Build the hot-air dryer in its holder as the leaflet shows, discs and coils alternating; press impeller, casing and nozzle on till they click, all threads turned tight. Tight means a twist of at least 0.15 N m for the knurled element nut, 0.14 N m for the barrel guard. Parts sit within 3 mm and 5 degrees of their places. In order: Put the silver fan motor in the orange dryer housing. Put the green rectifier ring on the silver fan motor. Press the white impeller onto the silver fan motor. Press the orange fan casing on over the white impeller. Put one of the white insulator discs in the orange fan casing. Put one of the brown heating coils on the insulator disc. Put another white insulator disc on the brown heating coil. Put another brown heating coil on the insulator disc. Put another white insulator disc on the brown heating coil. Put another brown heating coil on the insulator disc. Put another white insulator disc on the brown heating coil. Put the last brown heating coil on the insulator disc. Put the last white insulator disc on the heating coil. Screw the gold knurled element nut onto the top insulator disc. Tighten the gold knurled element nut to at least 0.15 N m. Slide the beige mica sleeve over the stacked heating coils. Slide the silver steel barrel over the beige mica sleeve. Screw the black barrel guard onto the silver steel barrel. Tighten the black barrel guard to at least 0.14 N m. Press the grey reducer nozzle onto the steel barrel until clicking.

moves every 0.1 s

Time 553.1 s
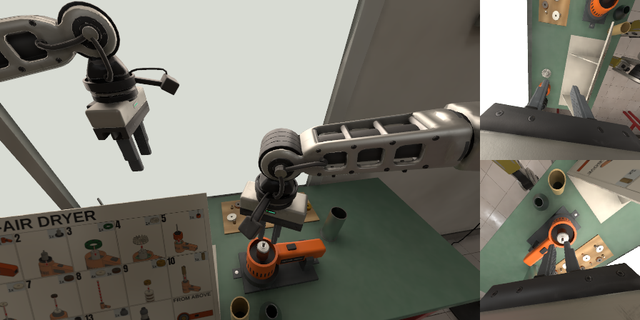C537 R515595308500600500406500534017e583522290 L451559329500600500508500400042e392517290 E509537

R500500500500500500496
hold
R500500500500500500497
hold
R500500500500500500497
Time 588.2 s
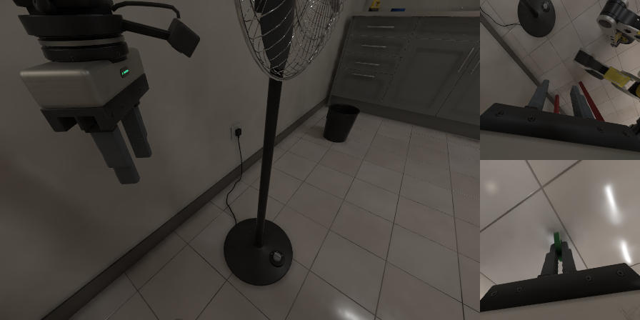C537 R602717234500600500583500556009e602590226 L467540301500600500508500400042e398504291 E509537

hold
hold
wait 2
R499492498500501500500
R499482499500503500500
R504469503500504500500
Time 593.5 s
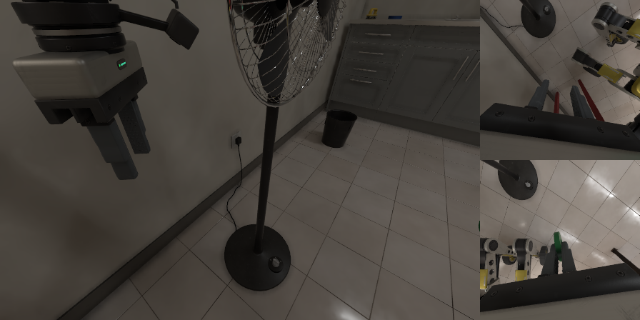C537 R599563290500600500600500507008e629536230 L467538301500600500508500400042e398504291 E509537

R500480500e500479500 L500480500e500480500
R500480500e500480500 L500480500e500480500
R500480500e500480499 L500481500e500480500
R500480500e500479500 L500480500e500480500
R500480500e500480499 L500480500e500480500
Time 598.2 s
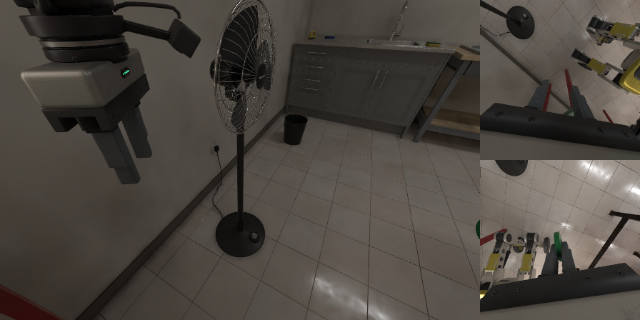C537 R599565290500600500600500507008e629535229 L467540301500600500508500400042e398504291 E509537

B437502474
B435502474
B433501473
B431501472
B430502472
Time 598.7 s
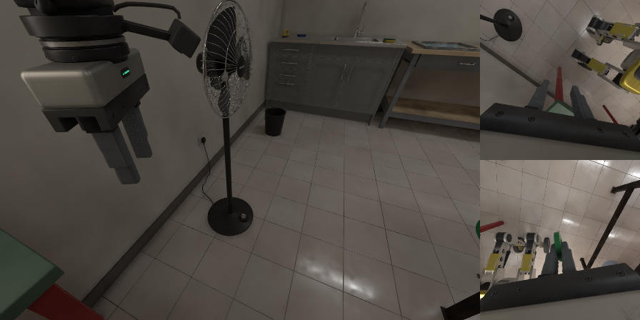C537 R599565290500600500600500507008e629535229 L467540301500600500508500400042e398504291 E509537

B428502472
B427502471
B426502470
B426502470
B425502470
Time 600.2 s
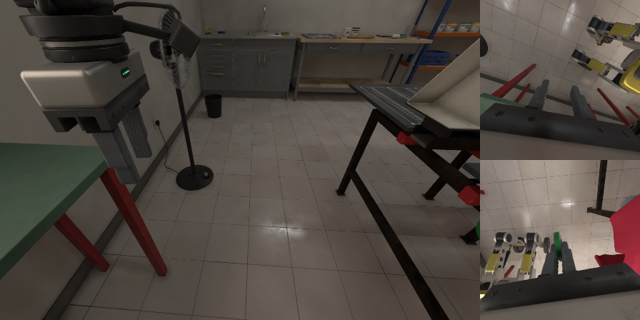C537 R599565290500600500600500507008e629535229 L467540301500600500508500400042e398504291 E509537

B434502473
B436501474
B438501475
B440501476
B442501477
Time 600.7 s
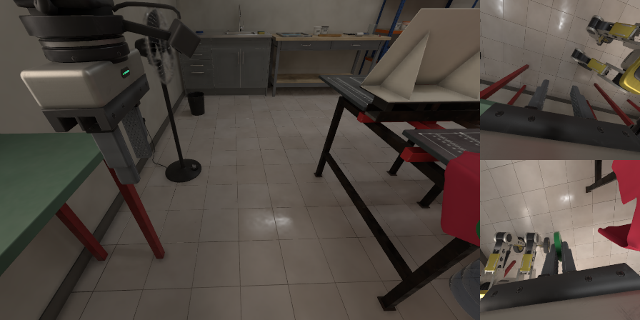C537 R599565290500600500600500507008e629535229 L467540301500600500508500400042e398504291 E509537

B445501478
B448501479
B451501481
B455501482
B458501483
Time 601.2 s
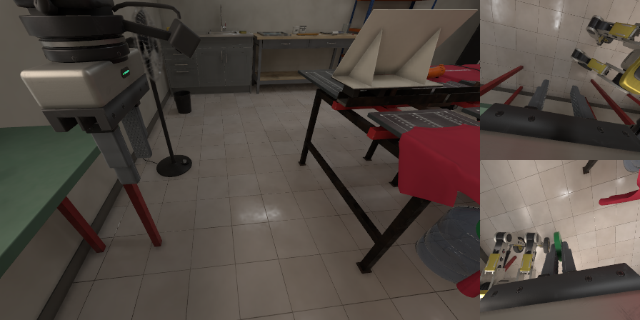C537 R599565290500600500600500507008e629535230 L467540301500600500508500400042e398504291 E509537

R500500501 B461501484
B464500486
B468500487
B472500488
B476500490
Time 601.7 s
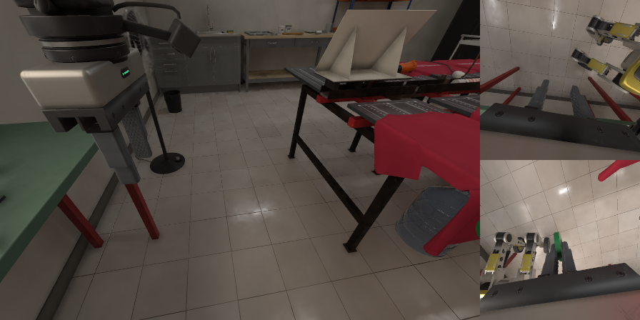C537 R600565290500600500600500507008e629535230 L467540301500600500508500400042e398504291 E509537

B480500492
B483500494
B487500495
B491500496
B495501498
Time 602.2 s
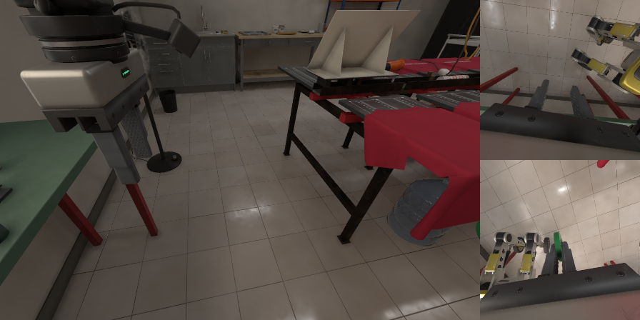C537 R600565290500600500600500507008e629535230 L467540301500600500508500400042e398504291 E509537

hold
hold
hold
hold
hold
R500499500 L500499500
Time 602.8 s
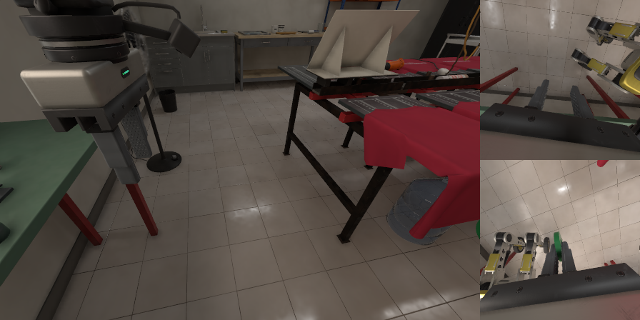C537 R600565290500600500600500507008e629535230 L467540301500600500508500400042e398504291 E509537

R500495500e500495500 L500495500e500495500
R500490500e500489500 L500490500e500490500
R500485500e500484500 L500485500e500484500
R500480500e500481500 L500480500e500480500
R500475500e500478501 L500476500e501477500
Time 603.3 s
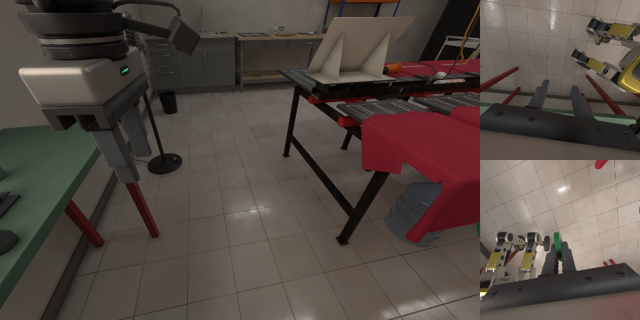C537 R600564290500600500600500507008e629536230 L467539301500600500508500400042e398505291 E509537

R500473500e500478502 L500474500e501477500
R500477500e500479501 L500476500e501478500
R500480500e500479500 L500479500e500479500
R500480500e500479499 L500480500e500479500
R500479500e500479500 L500479500e500479500
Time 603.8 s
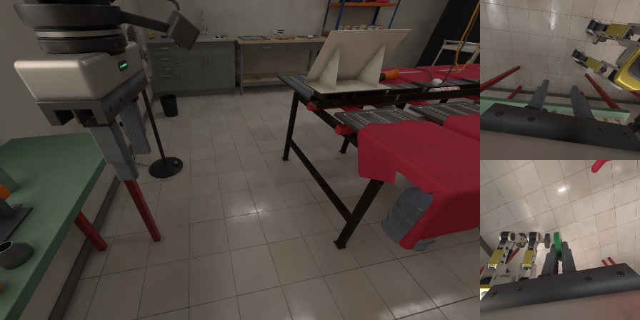C537 R599563290500600500600500507008e629536230 L467538301500600500508500400042e398504291 E509537

R500479500e500479500 L500479500e500479500
R500478500e500479500 L500479500e500479500
R500478500e500479500 L500479500e500479500
R500479500e500479500 L500479500e500479500
R500480500e500479500 L500479500e500479500
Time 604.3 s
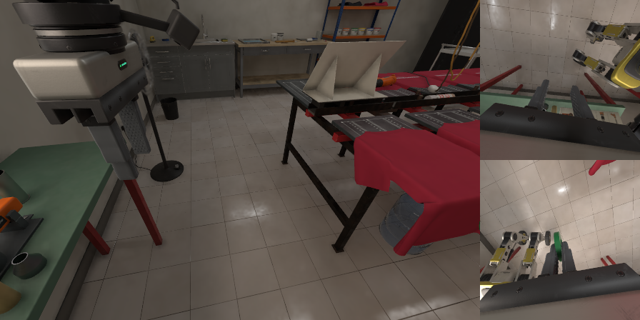C537 R599563290500600500600500507008e629536230 L467538301500600500508500400042e398504291 E509537

R500480500e500479499 L500480500e500480500
R500481500e500480499 L500481500e500481500
R500481500e500481500 L500481500e500481500
R500481500e500481500 L500481500e500481500
R500481500e500481500 L500482500e500481500
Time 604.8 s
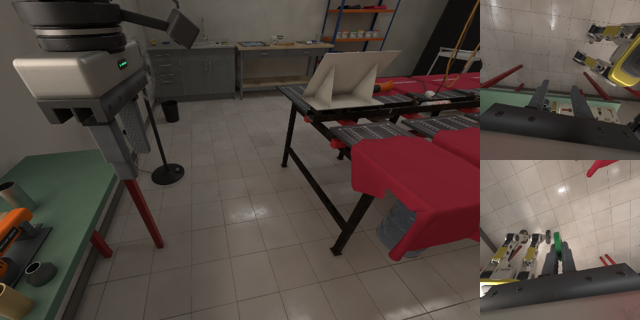C537 R599563290500600500600500507008e629536230 L467538301500600500508500400042e398504291 E509537

R500482500e500481500 L500482500e500481500
R500484500e500481499 L500484500e499482500
R500488500e500483498 L500488500e499484500
R500494500e500489499 L500494500
Re500498499
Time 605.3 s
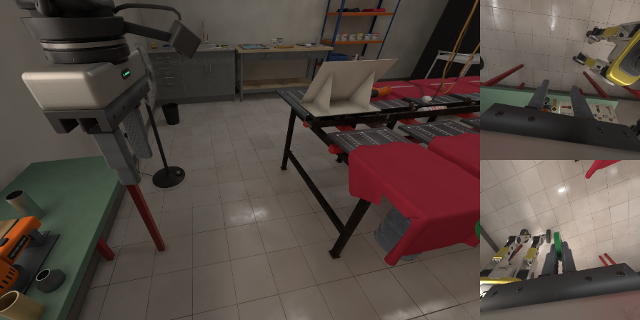C537 R599565290500600500600500507008e629535230 L467540301500600500508500400042e398504291 E509537

hold
hold
hold
hold
B500500506
B500500520
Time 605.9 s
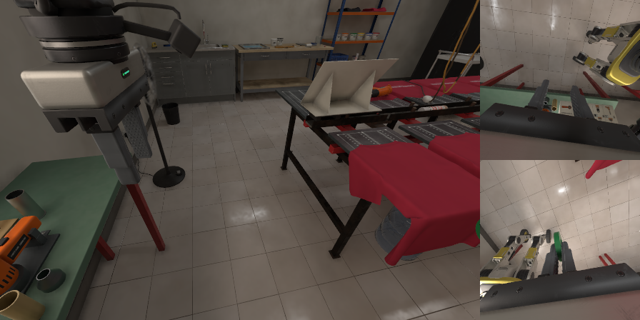C537 R599565290500600500600500507008e629535230 L467540301500600500508500400042e398504291 E509537

B500500537
L498500500 B500500551
R499499501 B500500559
B500500559
B500500551
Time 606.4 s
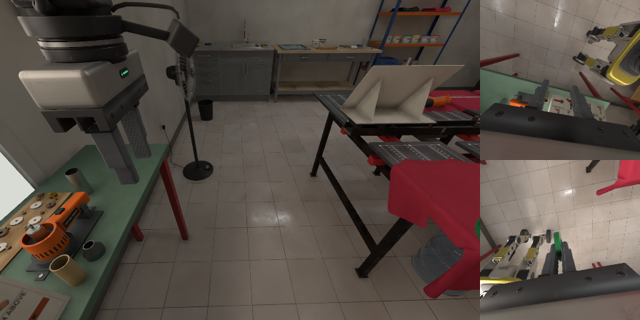C537 R599565291500600500600500507008e629535230 L466540301500600500508500400042e398504291 E509537

B500500538
B500500520
R501500499 B501500507
L502500500 B503500506
B506500513
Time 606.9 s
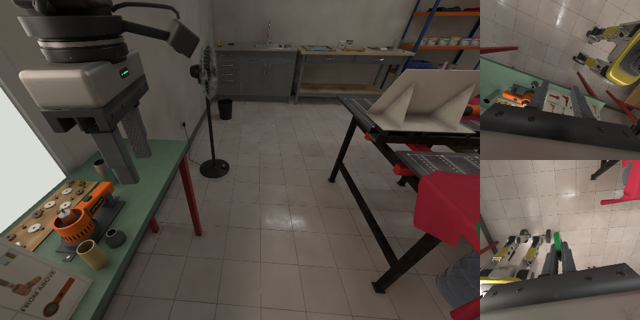C537 R600565290500600500600500507008e629535230 L467540301500600500508500400042e398504291 E509537

L500500501 B508500521
L499500501 B511500528
B514501535
L499500500 B516501542
R499500501 B518501548
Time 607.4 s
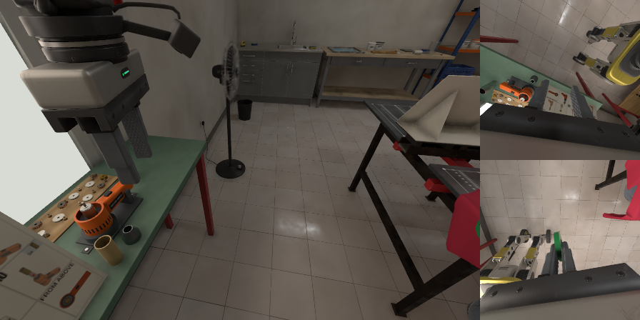C537 R599565290500600500600500507008e629535230 L467540301500600500508500400042e397504291 E509537

R499500501 B521501553
B523501558
B525501563
B527501568
B528502572
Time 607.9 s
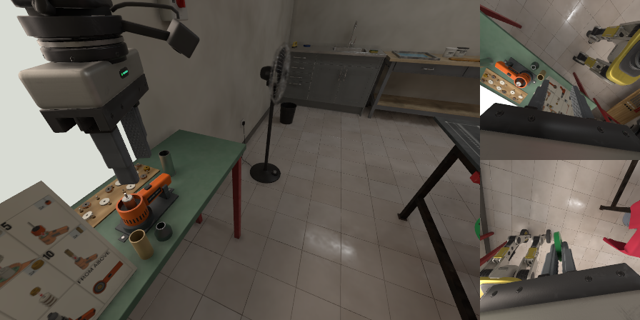C537 R599565291500600500600500507008e629535230 L466540301500600500508500400042e397504291 E509537

B529502575
L499500500 B530502577
B531502580
B532503582
R499500501 B533503583
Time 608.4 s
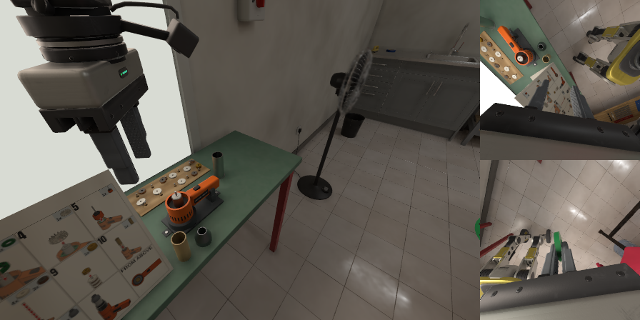C537 R599565291499600500600501507008e629535230 L466540301500600500508500400042e397504291 E509537

B533503583
B532502583
B532502583
B532502582
B531503580
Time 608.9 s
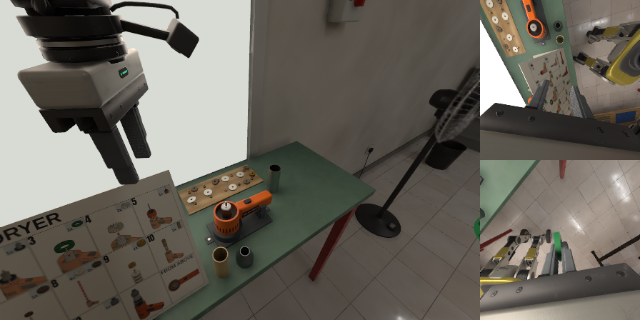C537 R599565291500600500600501507008e629535230 L466540301500600500508500400042e397504291 E509537

B530502577
B529502574
B528502570
B526502566
B524501561
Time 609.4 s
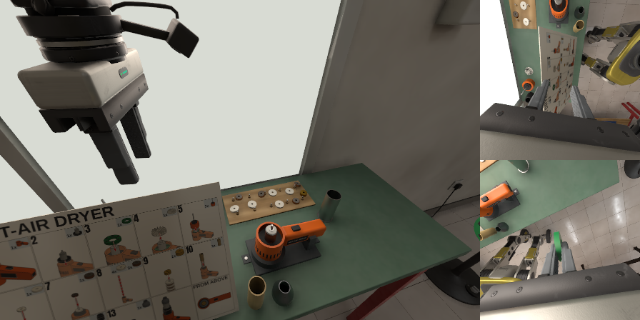C537 R599565291500600499600500507008e629535230 L466540301500600500508500400042e397504290 E509537

R500499499 B522501557
B520501551
R500500499 B518501545
R500500499 L500500500 B515500539
B512500533
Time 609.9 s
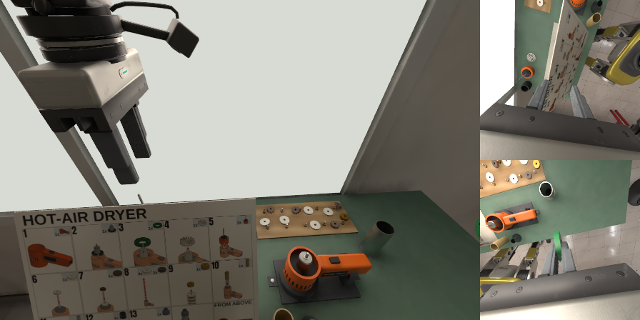C537 R599565291500600500600500507008e629535230 L466540301500600500508500400042e398504290 E509537

B510500526
B508500519
B505500512
R501500499 L501500500
hold
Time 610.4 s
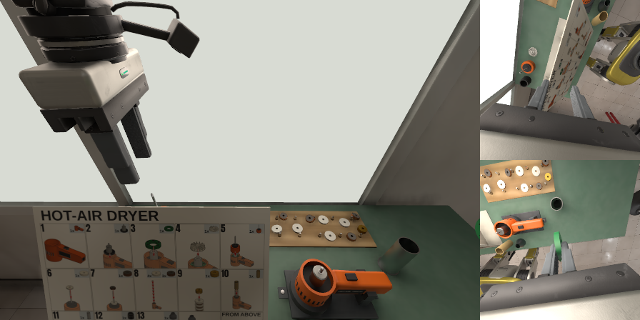C537 R599565290500600500600500507008e629535230 L467540301500600500508500400042e398504291 E509537

hold
hold
hold
R502511497501503507500
R504524495502505513500
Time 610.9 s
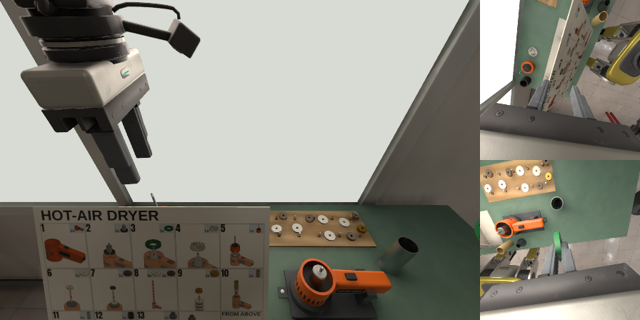C537 R600567290496600500600504505008e629535227 L467540301500600500508500400042e398504291 E509537

R505532493502506515500
R504535494502507516500
R504537494502507516500
R504537494502506516500
R504537494503506516500
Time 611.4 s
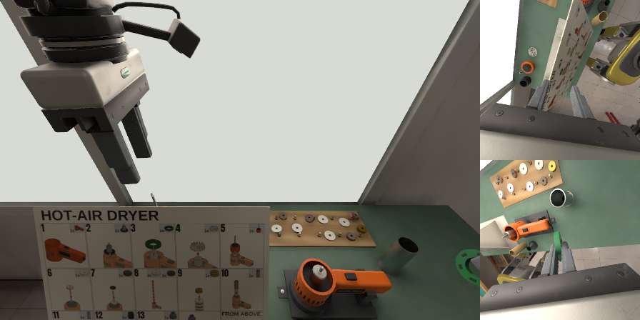C537 R602586287467594506594534494008e629531212 L467540301500600500508500400042e398504291 E509537

R505537495503506516500
R505536495502507515500
R505536495502507515500
R505536494502506516500
R506536494502506515500
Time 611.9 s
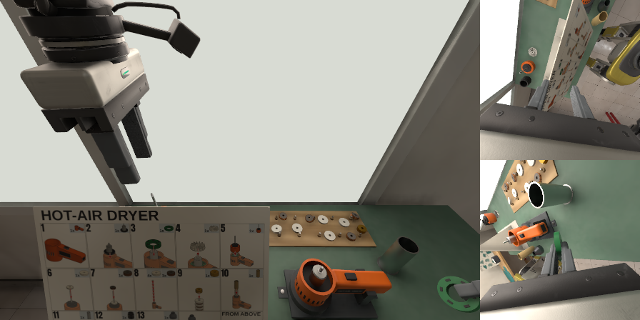C537 R604606284441580516578561486008e629531210 L467540301500600500508500400042e398504291 E509537

R506536495502507515500
R505535495502507515500
R501531497502506515500
R499525500503505514500
R499518502502504509500
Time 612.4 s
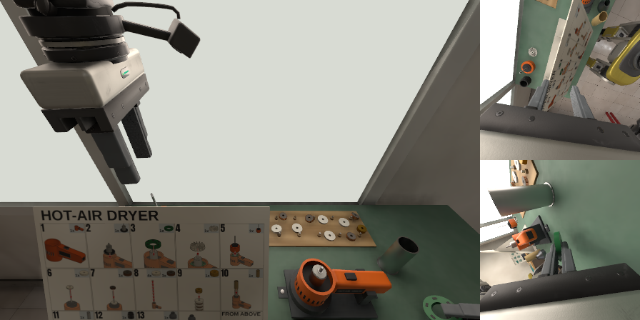C537 R606624282424559526556581481008e629542218 L467540301500600500508500400042e398504291 E509537

R499513501
R499508500
R500505500
hold
R500501500500500500508
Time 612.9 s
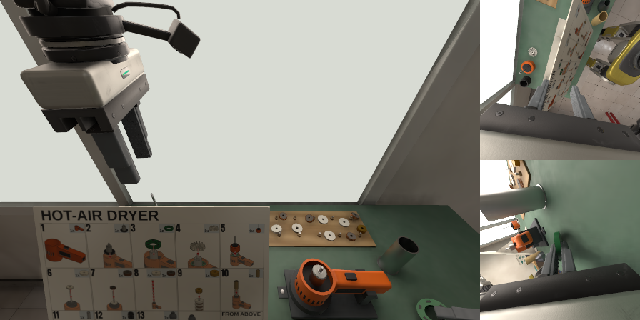C537 R606628282423557528554582480008e628545220 L467540301500600500508500400042e398504291 E509537

hold
hold
hold
R501499500
R504499499
R507500497
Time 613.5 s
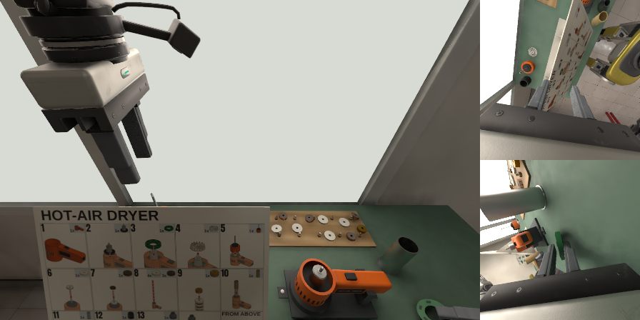C537 R607628282423557528554582480016e628545220 L467540301500600500508500400042e398504291 E509537

R510500496
R512500496
R513500496
R513499495500499499500
R513495495499497493500
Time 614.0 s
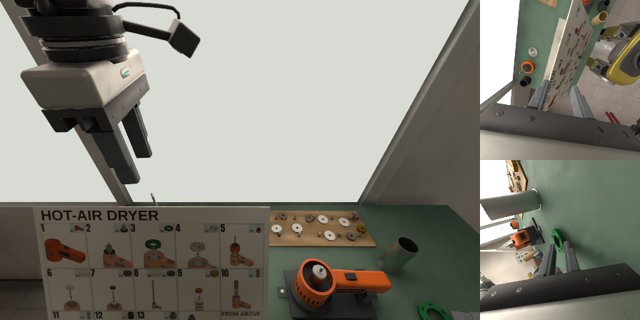C537 R614628279424559527555581481016e628546220 L467540301500600500508500400042e398504291 E509537

R511491496498495487500
R504489498498494485500
R499490499497494485500
R496492501497494484500
R494495502498494484540
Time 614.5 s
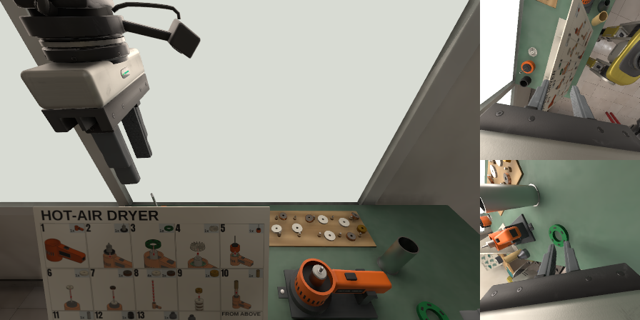C537 R615623278441579516578561485016e629537215 L467540301500600500508500400042e398504291 E509537

R493499502498494485540
R493502503498494485539
R493503502498494484500
R493503502498494484500
R494503503498494484500
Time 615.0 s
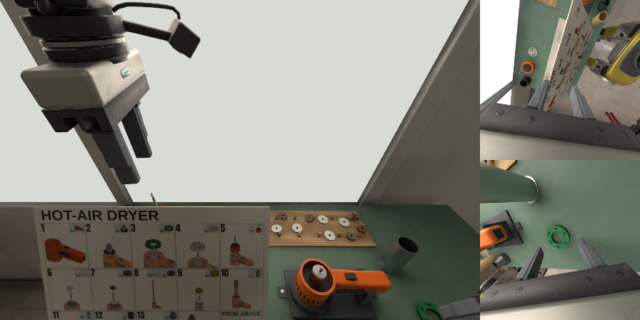C537 R611624280466594507594534493067e629535213 L467540301500600500508500400042e398504291 E509537

R494504503497494485500
R494504502497494485500
R494503502498494484500
R494502503498494484500
R495502503498495485500
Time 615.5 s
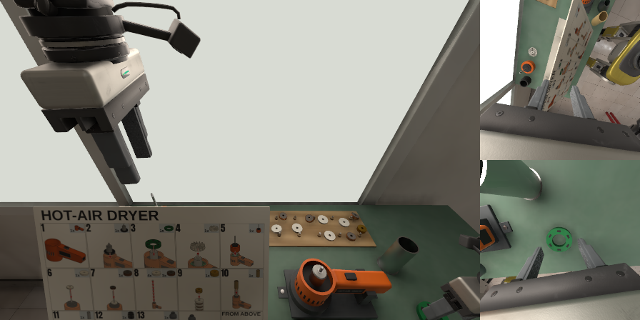C537 R607625281494600500600506503067e629539218 L467540301500600500508500400042e398504291 E509537

R497502502499497491500
hold
hold
hold
hold
R500511500
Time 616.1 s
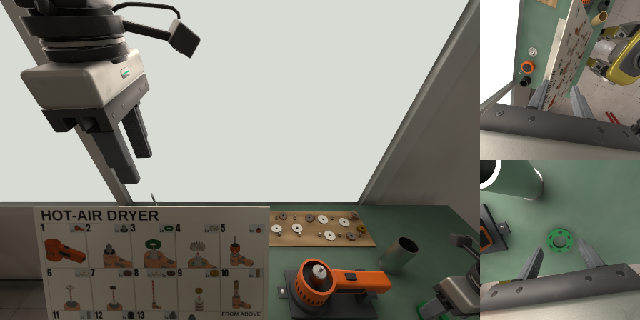C537 R607626282499600500600501504067e629541220 L467540301500600500508500400042e398504291 E509537

R500521501e499507509
R500518501e499506508
R500507501e500501503
R500502499
hold
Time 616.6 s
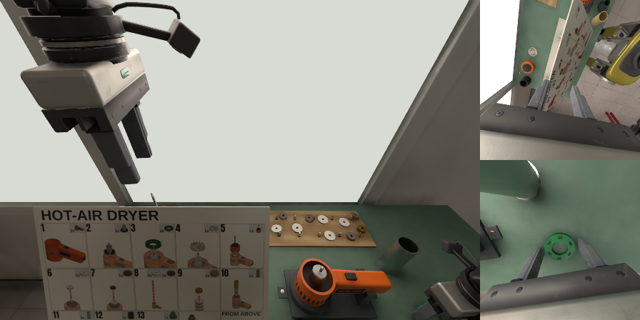C537 R607632282499600500600501504067e629542222 L467540301500600500508500400042e398504291 E509537

hold
R500500500500500500496
hold
R500500500500500500496
R500500500500500500496
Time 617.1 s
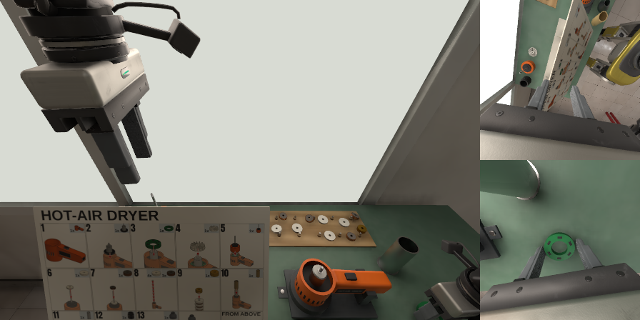C537 R607632282499600500600501504059e629542222 L467540301500600500508500400042e398504291 E509537

R500500500500500500496
R500500500500500500496
R500500500500500500496
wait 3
R500495500
R500491500
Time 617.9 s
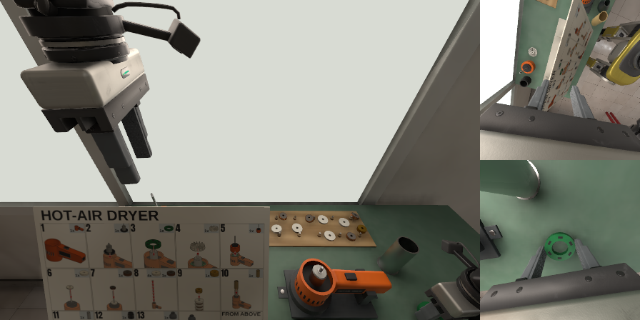C537 R607631282499600500600501504056e629542222 L467540301500600500508500400042e398504291 E509537

R500493500
hold
hold
R498484501
R495467501
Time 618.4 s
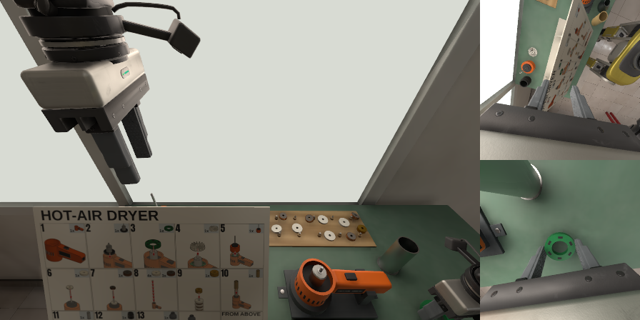C537 R607627282499600500600501504056e629541221 L467540301500600500508500400042e398504291 E509537

R486457502
R477456504
R467460507
R460466508
R455473509
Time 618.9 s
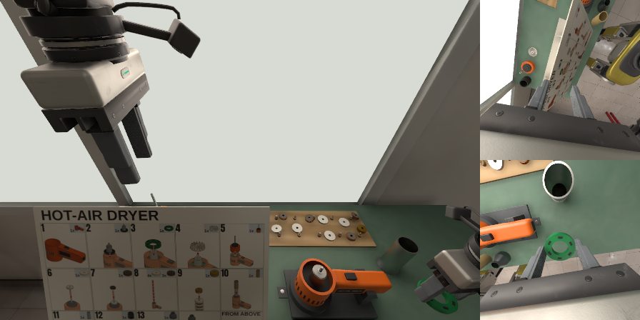C537 R593605285500600500600500504056e629539223 L467540301500600500508500400042e398504291 E509537

R452478509
R450482509
R449484510e487513549
R449486510e481512552
R449489510e475512553
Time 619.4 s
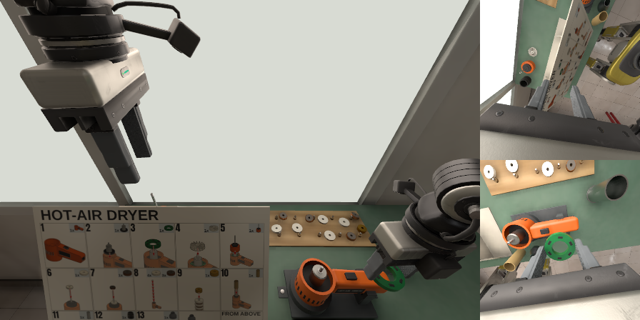C537 R566595290500600500600500504056e623546248 L467540301500600500508500400042e398504291 E509537

R448492510e471510552
R450496509
R460503507
R473510505
R487509502
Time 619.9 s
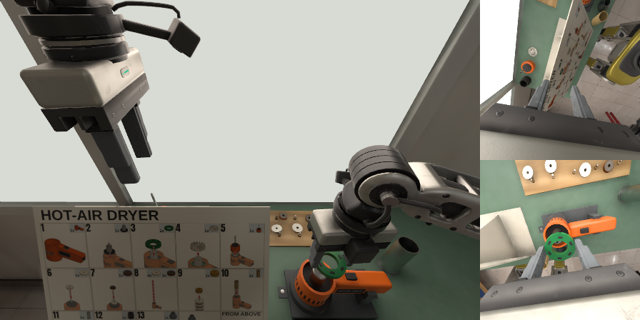C537 R542595295500600500600500504056e609552269 L467540301500600500508500400042e398504291 E509537

hold
R500500500
hold
R500501500
R501509500
R501516500
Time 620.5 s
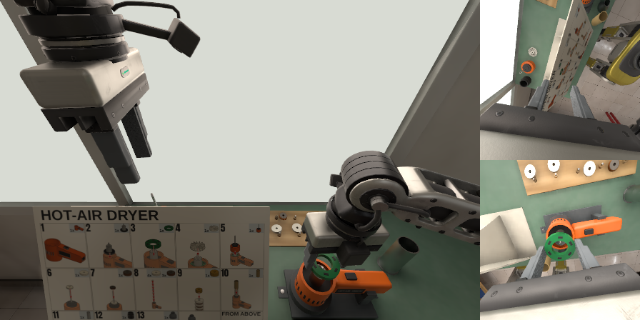C537 R542597295499600500600501504056e609553269 L467540301500600500508500400042e398504291 E509537

R500517500
R500514500
R500510500
R500509500
R500510500
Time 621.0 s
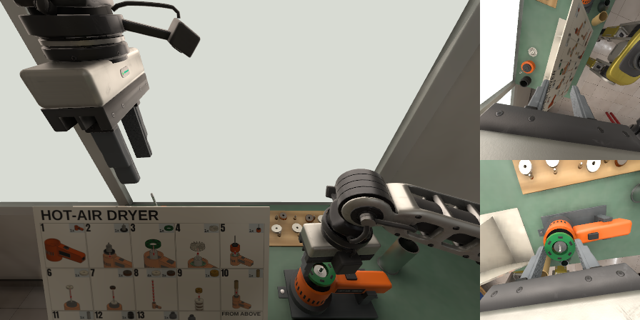C537 R542604295499600500600501504056e608556268 L467540301500600500508500400042e398504291 E509537

R500511500
R500510500
R500508500
hold
R500501500
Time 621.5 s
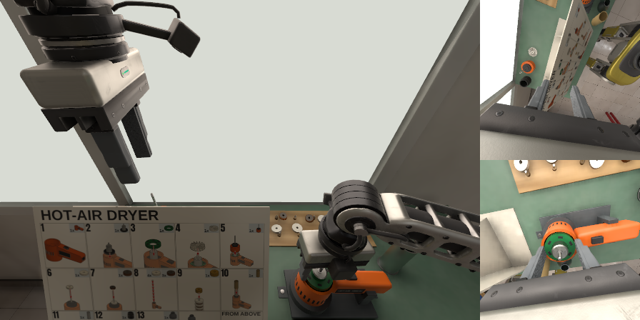C537 R542609295499600500600501504056e608558267 L467540301500600500508500400042e398504291 E509537

hold
hold
R500500500500500500511
hold
hold
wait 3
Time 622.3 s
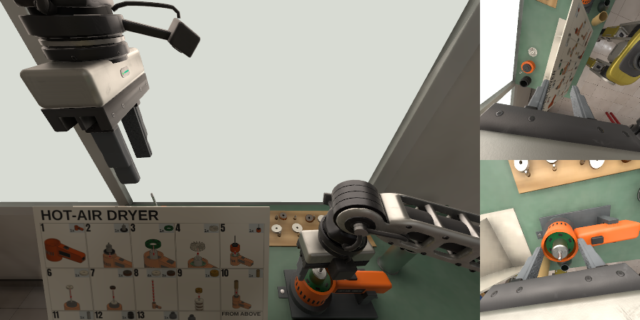C537 R542609295499600500600501504067e608558267 L467540301500600500508500400042e398504291 E509537

R500485500 L509503509500500500520
R502470499 L518509518
R509462496 L522521524
R518461490 L521531527
R526463485 L518538528
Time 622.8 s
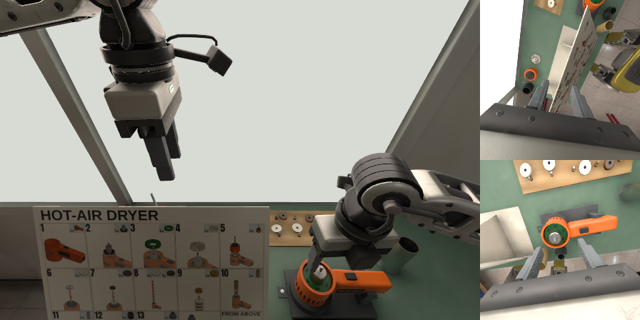C537 R545594293499600500600501504067e612551266 L475548310500600500508500400042e405505298 E509537

R532468482 L513541528e512514514
R536472480 L508543527
R537474479 L503544526
R537475478 L497545526
R538476478 L493545525
